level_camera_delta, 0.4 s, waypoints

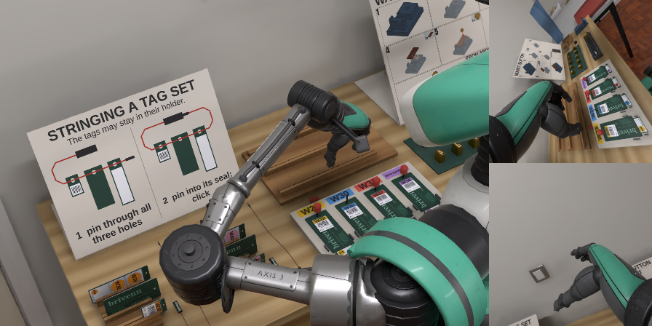R 187 670 1221, -92 34 21, 10 -31 94, 96, tips 15 -12 123, 21 106 124, 4 106 125, -13 107 122, -28 104 102. L 123 962 1030, -13 98 14, -76 -1 -65, 33, tips 15 -14 125, 15 -79 126, 6 -44 74, -10 -40 66, -22 -39 60. Camera 1995, -5 69 73, 100 7 0

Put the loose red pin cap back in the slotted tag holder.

R499500501 L452591544484522489485t500491499i500513499m500500500r500500499l500500500
